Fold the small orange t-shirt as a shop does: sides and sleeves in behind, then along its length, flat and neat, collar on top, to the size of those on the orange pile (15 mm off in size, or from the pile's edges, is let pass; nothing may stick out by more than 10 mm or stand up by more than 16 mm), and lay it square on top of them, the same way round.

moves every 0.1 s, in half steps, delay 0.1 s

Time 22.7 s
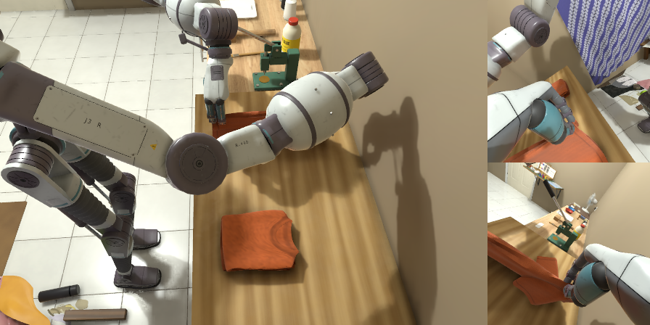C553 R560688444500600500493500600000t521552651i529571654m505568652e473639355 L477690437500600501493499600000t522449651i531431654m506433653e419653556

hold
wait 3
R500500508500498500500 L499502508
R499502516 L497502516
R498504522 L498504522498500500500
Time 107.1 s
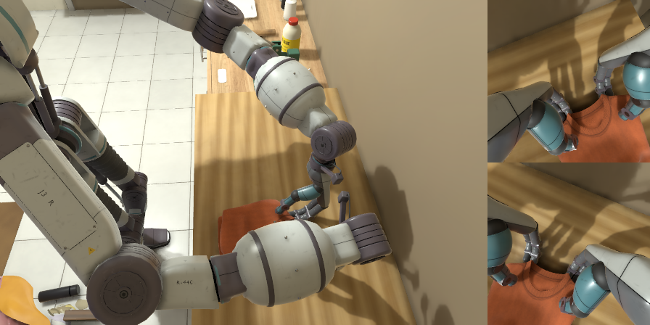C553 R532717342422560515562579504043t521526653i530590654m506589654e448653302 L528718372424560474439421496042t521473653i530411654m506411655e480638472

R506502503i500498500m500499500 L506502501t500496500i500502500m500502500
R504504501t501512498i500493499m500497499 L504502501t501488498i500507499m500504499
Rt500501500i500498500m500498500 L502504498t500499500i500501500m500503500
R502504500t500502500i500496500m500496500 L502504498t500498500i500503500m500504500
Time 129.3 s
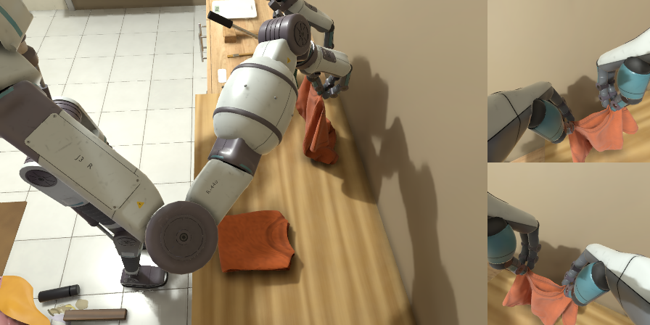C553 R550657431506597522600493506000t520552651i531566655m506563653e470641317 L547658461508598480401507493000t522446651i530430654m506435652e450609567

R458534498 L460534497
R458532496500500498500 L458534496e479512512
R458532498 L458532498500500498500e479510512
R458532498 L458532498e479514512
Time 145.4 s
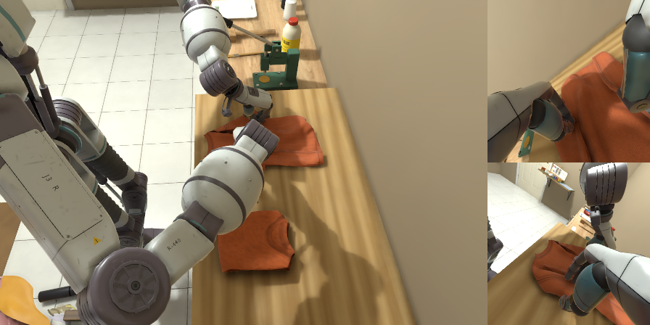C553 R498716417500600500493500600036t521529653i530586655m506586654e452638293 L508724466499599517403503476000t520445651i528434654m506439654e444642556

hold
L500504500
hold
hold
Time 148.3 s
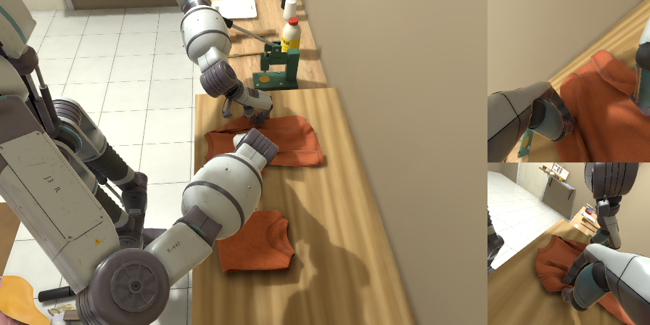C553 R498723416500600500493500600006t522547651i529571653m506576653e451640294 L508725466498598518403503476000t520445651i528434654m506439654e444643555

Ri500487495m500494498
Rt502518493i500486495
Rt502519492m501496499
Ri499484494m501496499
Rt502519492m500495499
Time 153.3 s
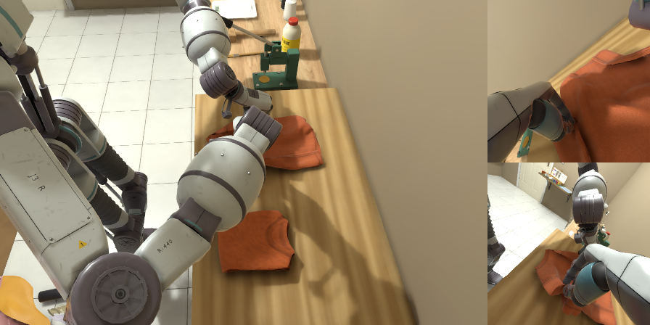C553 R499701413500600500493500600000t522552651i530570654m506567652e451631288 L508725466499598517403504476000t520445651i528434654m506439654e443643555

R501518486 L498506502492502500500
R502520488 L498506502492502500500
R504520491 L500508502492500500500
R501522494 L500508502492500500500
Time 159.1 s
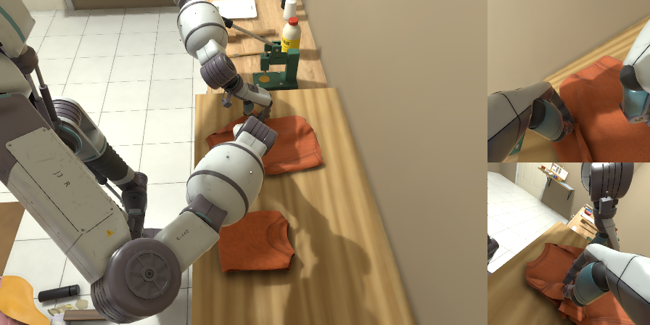C553 R498720424500600500494500600000t522551651i530570654m506567653e455642299 L508726466500600502403500476000t520445651i528435654m506439654e437642562

R510496500514500501500t499491502i500503501m500504501
R514494501516500501500t500493500i500505500m500504500
R515496497516500501500t500494500i500506500m500505500
R511502494516500501500t500492500i500509500m500509500
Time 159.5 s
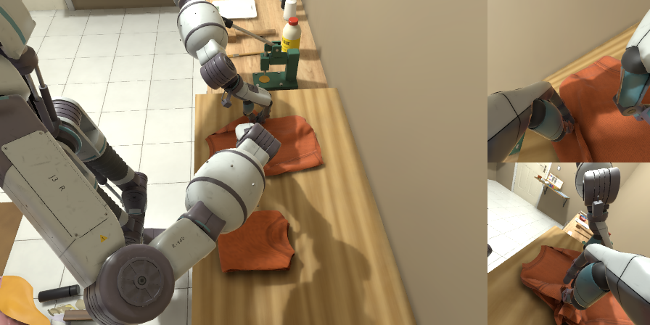C553 R500719424499599511494489599013t521541653i530574655m506575655e452643297 L508726466500600502403500476000t520445651i528435654m506439654e437642562

R509510494514500501500t500490500i500510500m500510500
R503516496t500489500i500510500m500511500
R502516500t500489500i500510500m500510500
R502510502502500500500
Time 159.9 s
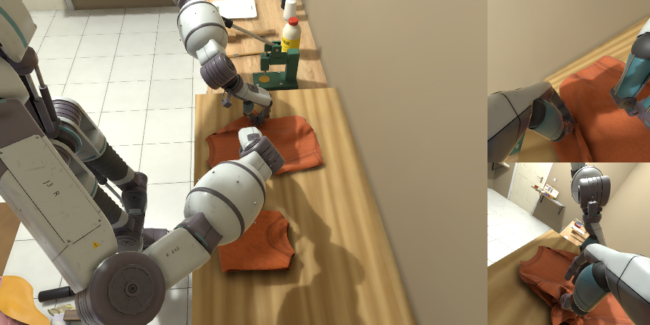C553 R502720423499598520493480598036t521530653i530586654m506586654e449645296 L508726466500600502403500476000t520445651i528435654m506439654e437642562

hold
R500502500500500500500t501498500
Rt501498500
R500500500
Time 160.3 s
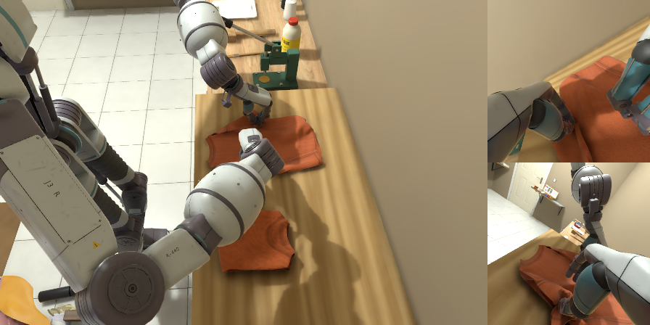C553 R502722424498598521493479598049t521524653i530593655m506593655e448646296 L508726466500600502403500476000t520445651i528435654m506439654e437642562

hold
R500502500
R500506500
R502508500
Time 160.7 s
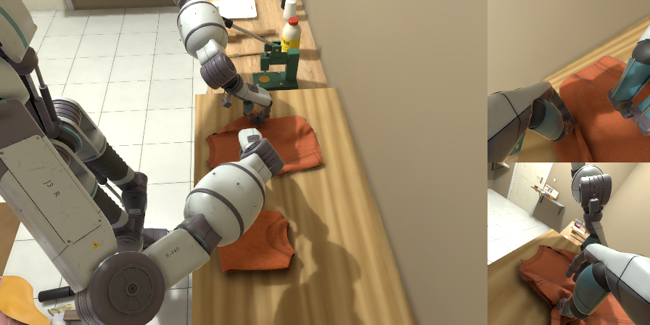C553 R502722424499598520493480598050t522523653i530593655m506593655e448646296 L508726466500600502403500476000t520445651i528435654m506439654e437642562

R502506500
R500506498
R500504492
R501504486
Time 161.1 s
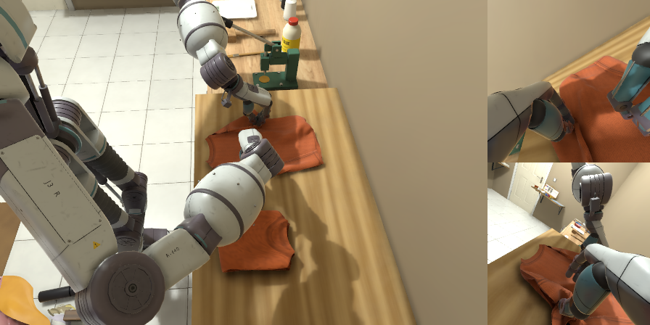C553 R502722424499598520493480598049t522523653i530593655m506593655e448646296 L508726466500600502403500476000t520445651i528435654m506439654e437642562

R499504482
R500502480t500497501
R500502480
R500504478t500496501
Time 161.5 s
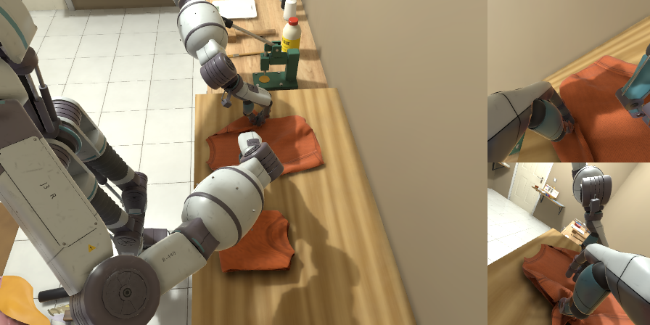C553 R502722420499598520493480598048t522524653i530593655m506593655e446646294 L508726466500600502403500476000t520445651i528435654m506439654e437642562

R500504478
R498502477t500498500
R498502477
R499502475
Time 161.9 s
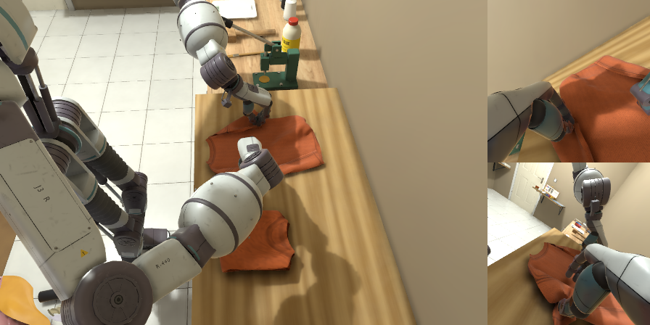C553 R501723416499598520493480598051t521521654i530593655m506593655e444645291 L508726466500600502403500476000t520445651i528435654m506439654e437642562

R499502475t500500499
R498502477
R498504477
R498504477t500501500
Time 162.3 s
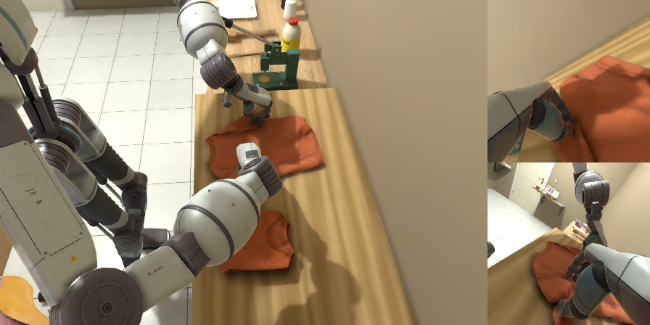C553 R500723410499598520493479598051t521521653i530593655m506593655e441643288 L508726466500600502403500476000t520445651i528435654m506439654e437642562

R498504479t500501501
R497504481
R497504481
R499504482
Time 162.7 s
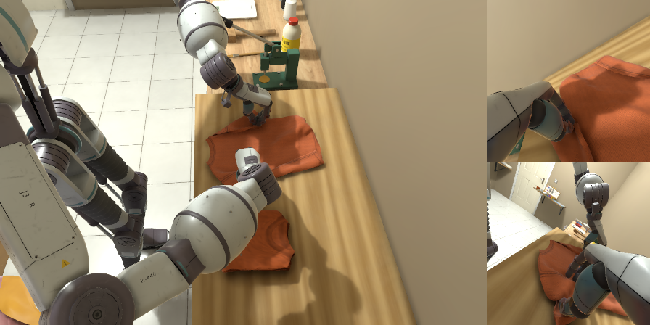C553 R500723406499598520493480598048t521524653i530593655m506593655e439642286 L508726466500600502403500476000t520445651i528435654m506439654e437642562

R499504484t500497500
R498504487
Rt500496500
hold
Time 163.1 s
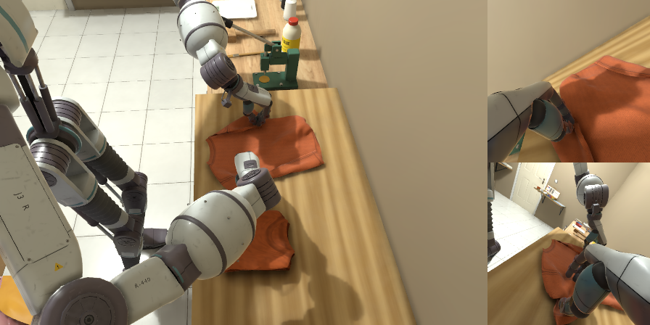C553 R499723402499598520494480598048t521524653i530593655m506593655e437641284 L508726466500600502403500476000t520445651i528435654m506439654e437642562

hold
R502496500t500496501
R502488498500502500500
R504482501500502498500
R506478503500504498500t500502500
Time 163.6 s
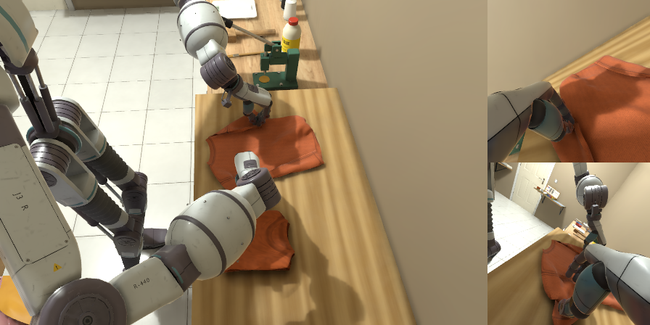C553 R499722402499598520494480598052t521520654i530593655m506593655e437640283 L508726466500600502403500476000t520445651i528435654m506439654e437642562

R513476508500504498500t500503499
R518476512500504498500
R525476517502504498500
R532478522502506498500
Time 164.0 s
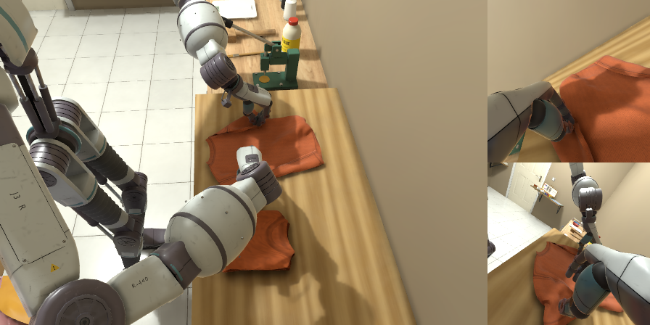C553 R502717404501598520496480598050t521523653i530593655m506593655e437639283 L508726466500600502403500476000t520445651i528435654m506439654e437642562

R542478528500506498500
R549480532500506498500e534500525
R556482539501506496500
R561486542501506496500
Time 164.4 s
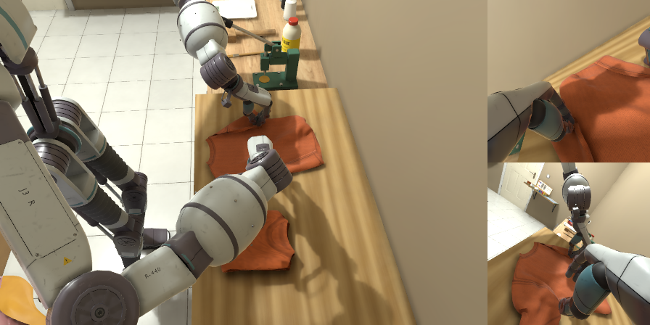C553 R509712408503598521500479598049t521523653i530593655m506593655e443639287 L508726466500600502403500476000t520445651i528435654m506439654e437642562

R565492547501506496500
R570492550501506496500
R572496550501506496500
R572500550501506496500e547508556
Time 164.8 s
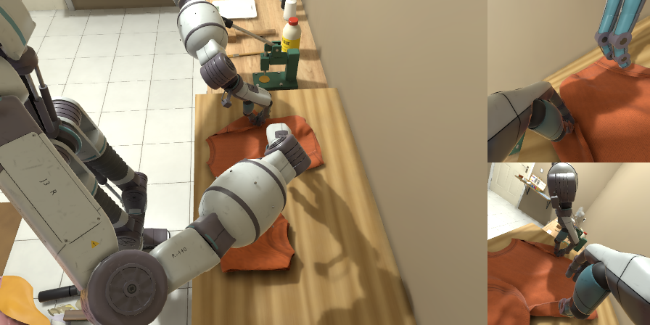C553 R524709419506597522504478597049t521523653i530593655m506593655e452642297 L508726466500600502403500476000t520445651i528435654m506439654e437642562

R568506547501506496500e545508555
R567510545501506496500e538510556
R563516542501506496500
R560516540501506494500
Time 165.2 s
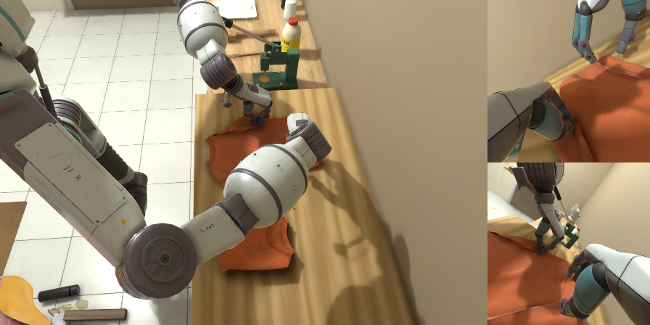C553 R540710429508597522508477597049t521523653i530593655m506593655e462645309 L508726466500600502403500476000t520445651i528435654m506439654e437642562

R551520534501506496500
R544522528501506496500
R537524521501506496500
R530528516499506496500
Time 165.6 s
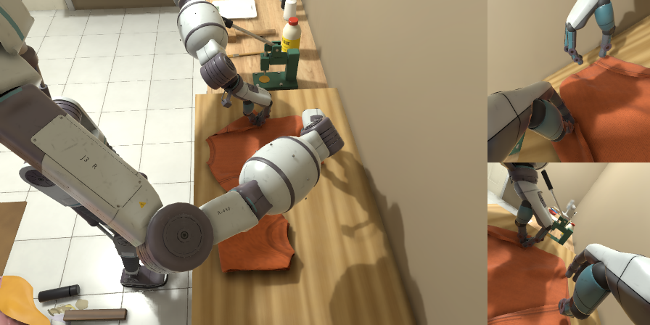C553 R551713437511597522511476597049t521523653i530593655m506593655e467648321 L508726466500600502403500476000t520445651i528435654m506439654e437642561

R522526512499506496500
R517524509
R513522507500504498500
R509520504
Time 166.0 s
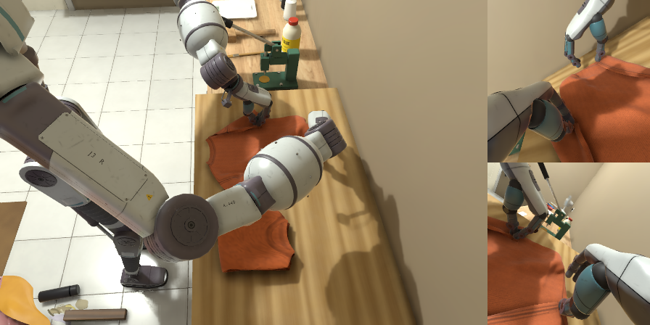C553 R557719440514597522514477596049t521523653i530593655m506593655e469650326 L508726466500600502403500476000t520445651i528435654m506439654e437642562

R504512499500502498500
R500504500
hold
hold
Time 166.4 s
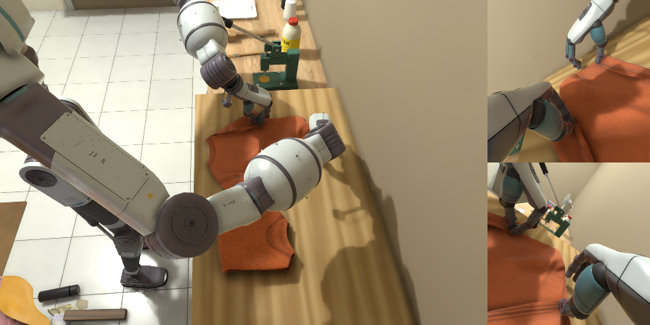C553 R558721440515596522515476596049t521523653i530593655m506593655e468652328 L508726466500600502403500476000t520445651i528435654m506439654e437642562

hold
hold
R502504500
hold
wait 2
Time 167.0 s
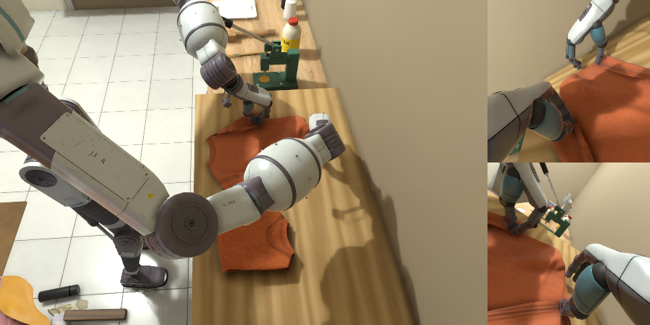C553 R558722440515596522515476596049t521523653i530593655m506593655e468652328 L508726466500600502403500476000t520445651i528435654m506439654e437642562

L498506498504500501500
R502506500 L498504498510500502500
R502508500502500500500 L501502496518500501500
R500508500 L501504494524500502500
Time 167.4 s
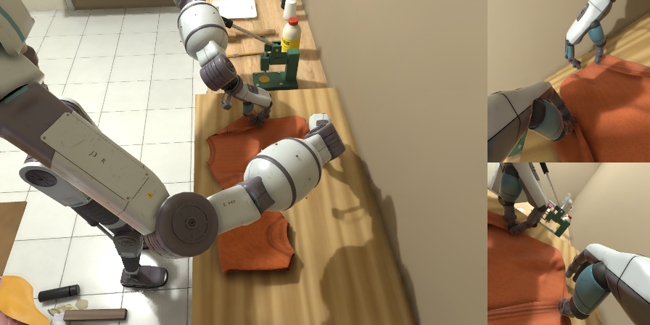C553 R558722440515596522515476596049t521523653i530593655m506593655e468652328 L508725466499600507403501476000t520445651i528434654m506439654e438642560

R500508500t500499501 L501504494526500503500
L501506496524500502500
R500506502t501498501 L498506500518500501500
R500506500 L493504507
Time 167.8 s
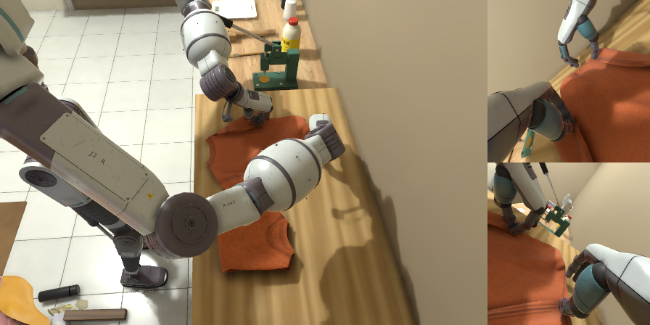C553 R558722440515596522515476596048t521524653i530593655m506593655e468652328 L508725466499597523403504476000t520445651i528434654m506439654e444645553

Rt501497500 L488504512
R500504502 L485504515
L485504515
R500504500 L485502517
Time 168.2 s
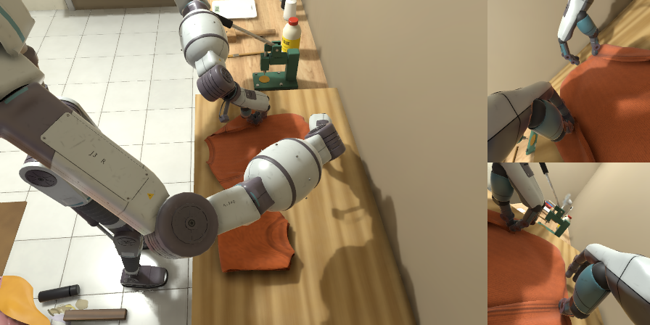C553 R558722440515596522515476596049t521523653i530593655m506593655e468652328 L506725468499597525403505476000t520445651i528434654m506439654e444645554

L484502519
L482502519
Rt501497500 L482502519
L482500521
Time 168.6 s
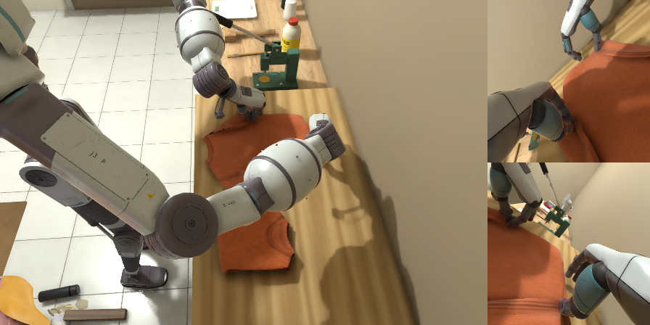C553 R558722440515596522515476596049t521523653i530593655m506593655e468652328 L502725472499597525403505477000t520445651i528434654m506439654e440644557

L482500521
Rt501497501 L482502521
R500506500 L481502523
L481504523
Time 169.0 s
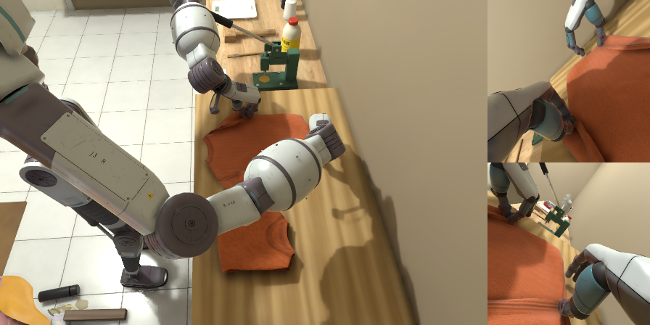C553 R558722440515596522515476596050t522523653i530593655m506593655e468652328 L498725476499597526403505476000t520445651i528434654m506439654e436643561

L483506523
L483506523
L483504523
R498504500t500497500 L483502525
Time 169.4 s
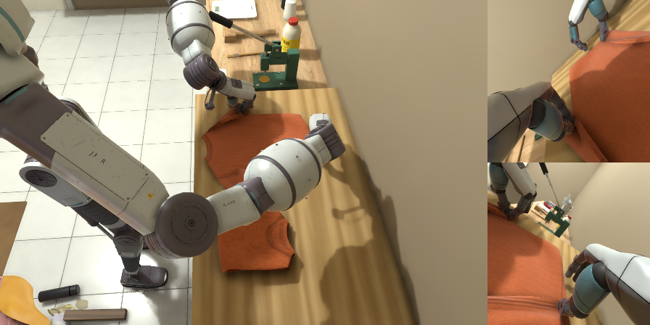C553 R558722440515596522515476596049t522523654i530593655m506593655e468652328 L495725481499597525403505476000t520445651i528434654m506439654e432641565

L483500523
R500506500 L483500523
L485500524
R500504498 L486500522
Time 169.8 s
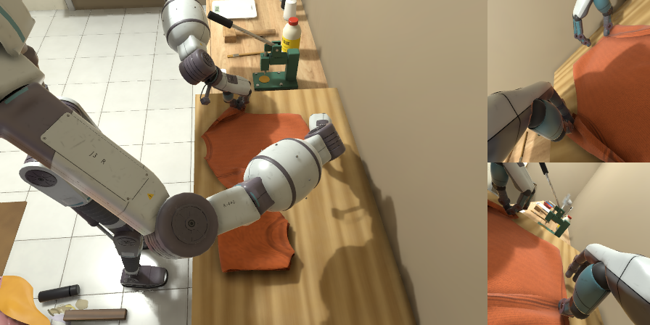C553 R558722441515596522515476596050t522523653i530593655m506593655e468652328 L491725486499597525403505477000t520445651i528434654m506439654e428639570

L486500520
L488502520
L490504521
L490504519
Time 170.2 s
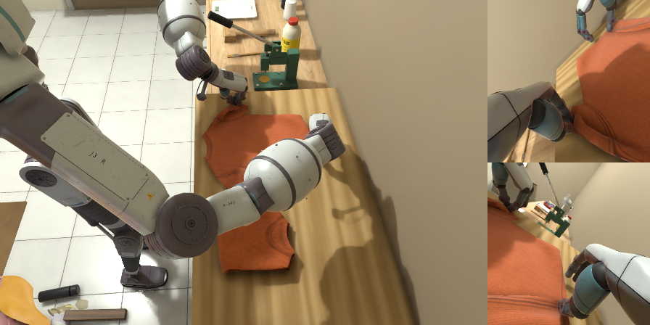C553 R558722440515596522515476596050t522523653i530593655m506593655e468652328 L488725491498597526403505476000t520445651i528434654m506439654e423637573

R500506500 L489504516
L491504517
L493504513
L497504506
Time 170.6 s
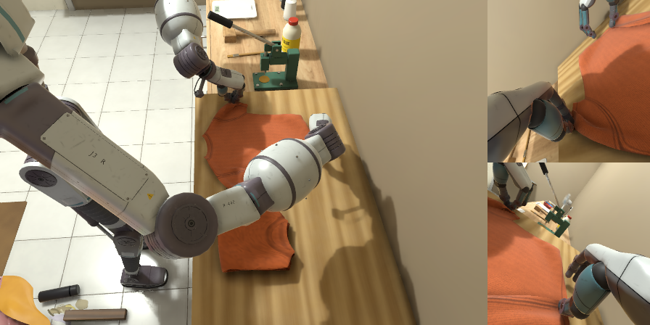C553 R558722440515596522515476596050t522523653i530593655m506593655e468652328 L486725495499597526403505476000t520445651i528434654m506439654e420635576

R500504500t499497500
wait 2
L502496500500502502500
Rt500498500 L504488501
L508482500498504502500
